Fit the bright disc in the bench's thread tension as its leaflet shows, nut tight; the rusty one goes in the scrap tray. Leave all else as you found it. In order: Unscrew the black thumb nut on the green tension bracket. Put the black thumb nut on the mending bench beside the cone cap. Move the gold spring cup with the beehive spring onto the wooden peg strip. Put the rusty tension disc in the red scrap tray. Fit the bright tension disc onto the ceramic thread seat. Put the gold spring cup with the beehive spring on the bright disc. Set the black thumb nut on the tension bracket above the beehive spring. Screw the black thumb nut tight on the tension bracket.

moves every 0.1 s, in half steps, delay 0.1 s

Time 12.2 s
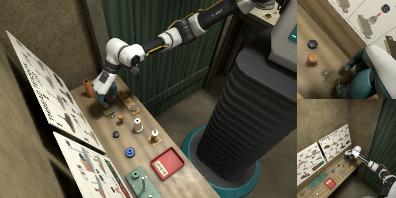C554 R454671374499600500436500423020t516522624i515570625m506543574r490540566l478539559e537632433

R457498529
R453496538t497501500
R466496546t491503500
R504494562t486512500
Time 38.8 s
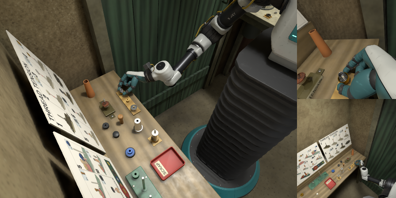C554 R465686401438557447435500576016t515525624i515567626m507544565r490543557l478541553e573642453

Rt500497500i500505500m499500506r500500504
Rm499500506r500498505l500500503
Rm500501505r500499505l500500502
Rm500500502
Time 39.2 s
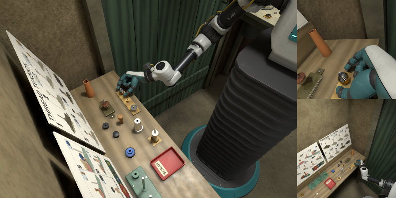C554 R465686401438557447435500576024t515520624i515574626m506543572r490541563l478540557e573642453

R500490498i500499500m500500502l501500501
R500480500l501500501
R502470500
R502462498l500499501
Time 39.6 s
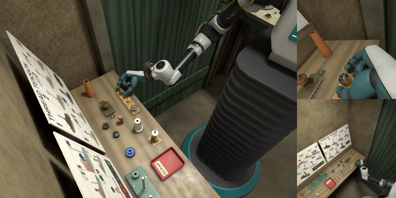C554 R465684401438557447435500576023t515520624i515574626m506543574r490541566l479540558e573641454

R496446493502496500500
R489424484504488497500
R475424468504480497500
R461444447505474497500
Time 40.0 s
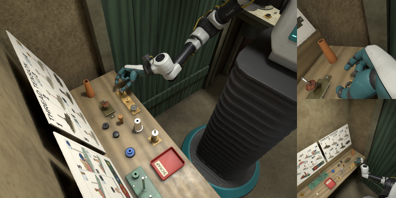C554 R464670399442559444430500572023t515520624i515573626m506543574r490541566l478539559e566634462

R449470431505472495500
R444494424505474495500
R451518430505476497500
R465542450505480497500
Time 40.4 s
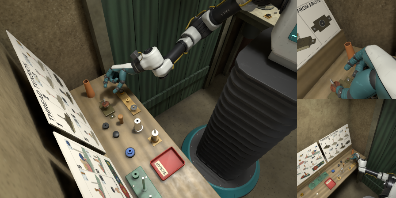C554 R453666384456562436418500557023t515520624i515573626m506543574r490541566l478539559e558639448

R480552473504486497500
R494548491
R502538500
R504530501
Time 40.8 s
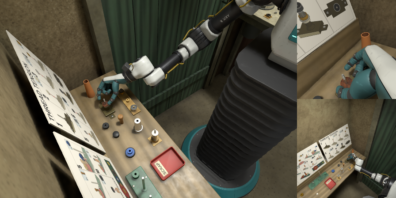C554 R449677379462564433413500549023t515520624i515573626m506543574r490541566l478539559e558643440

R504518499
R502508498500500500500
R502498498
hold
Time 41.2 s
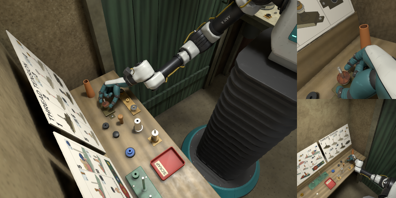C554 R450681379462564433413500549023t515520624i515573626m506543574r490541566l478539559e559644439

hold
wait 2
R500496500
hold
R502496500
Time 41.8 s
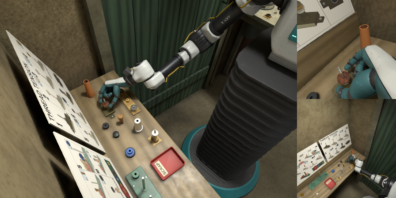C554 R450681379462564433413500549023t515520624i515573626m506543574r490541566l478539559e559644439

hold
hold
R502498498t500504500i500494500
R504498497
Rt500504501i500494500
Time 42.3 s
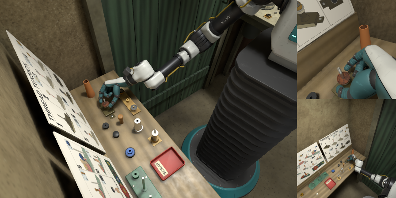C554 R450681379462564433413500549020t515522624i515570626m506543574r490541566l478539559e559644439

Rt500503501i500494500
Rt500504500i500499500
Rt500506499
Rt500504499i500494499
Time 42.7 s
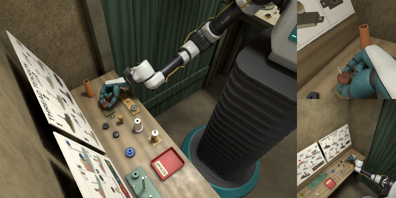C554 R450681379462564433413500550015t515526625i515568626m506543574r490541566l478539559e559644439

R502496498t501507498i501488497m500500498r500500498l501500498
R502488498m500500497r500500497
R502478498t501508498m500500497l501500497
R502468500m500500497r500500497
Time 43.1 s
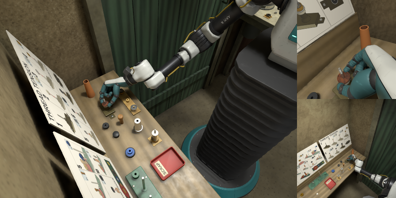C554 R450679379462564433413500550013t515527624i515566626m506543572r490540564l479539557e559643440

R502458500m500500497r500500497l500500498
R502440500m500500497l500500498
R505428495500496500500m500500497r500500497l500500498
R519430482502484502500
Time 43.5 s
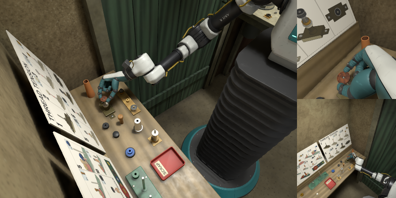C554 R450667379463564433413500549013t515526624i515566625m506543568r491540560l479539554e556640445

R534442467507470503500i501491498m500500497r499501498l500501498
R544462456507464505500
R547480452507462505500
R547492452507462503500m500501499r500501499l500501499
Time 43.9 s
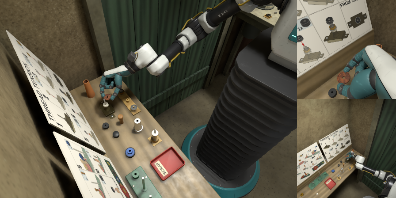C554 R458659372475566429405496530014t515526624i515566626m507543565r490541558l479540553e554636450

R547494452507462503500
R545496452507462505500
R544496454507462505500
R540496457507462503500
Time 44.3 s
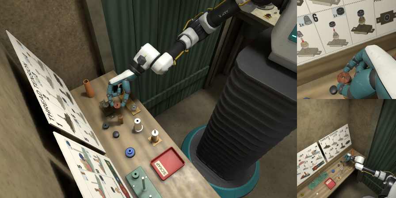C554 R468659362494570429400493502014t515526624i515566626m507544564r490542558l478541552e555637450

R540496457507462503500
R540496457507462503500
R540496457507462505500
R540496457507462505500
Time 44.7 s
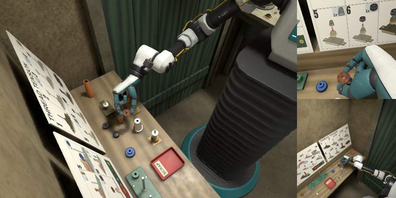C554 R478659352513574434405490470014t515526624i515566626m507544564r490542558l478541552e553638447

R540496455507462503500
R540496457509462502500
R540496457509462504500
R540496455507462505500
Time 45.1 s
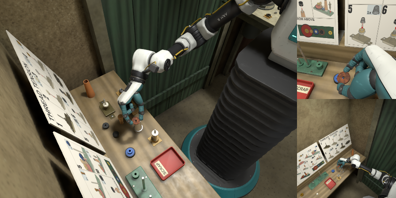C554 R487659343529578444418491444014t515526624i515566626m507544564r490542558l478541552e551640438

R542494455507462503500
R542494455507462503500
R542496455507462505500
R544496454507462505500
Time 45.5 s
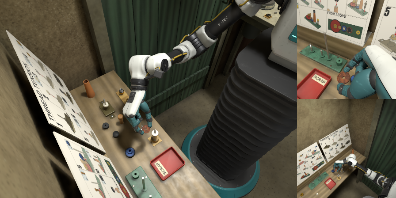C554 R497659334541581458437492423014t515526624i515566626m507544564r490542558l478541552e550643425

R545496452507464505500
R547496452507464503500
R549500449507462503500
R549510449509462504500
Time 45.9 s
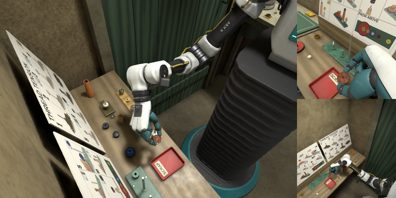C554 R507659324548584475461495408014t515526624i515566626m507544564r490542558l478541552e551644407

R547522452509464504500
R539542460507464505500
R529556470505466503500
R517558484505478503500
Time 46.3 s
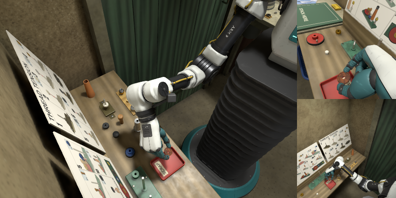C554 R514666316550586491484499401014t515526624i515566626m507544564r490542558l478541552e553643393

R507552496502490502500
R504538501
R502526502
R502512500
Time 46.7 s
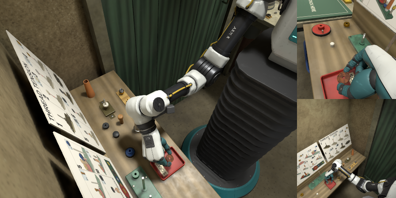C554 R516678315550586496492500400014t515526624i515566626m507544564r490542558l478541552e555642389

R502502500500500502500
hold
hold
R502518500
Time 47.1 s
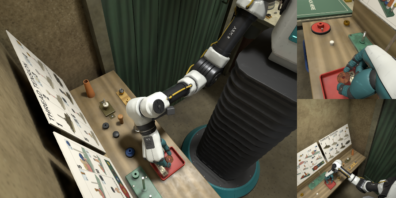C554 R516678315550587496492500400014t515526624i515566626m507544564r490542558l478541552e555642389

R502536500
R502538500
R502528500
R502518500
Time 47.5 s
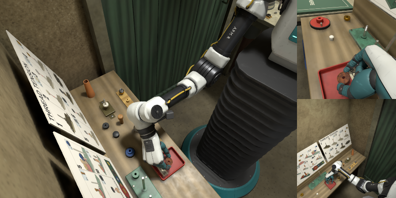C554 R515686315550587496492500400014t515526624i515566626m507544564r490542558l478541552e555642388

R504512499
hold
hold
Rt500508499r500501500
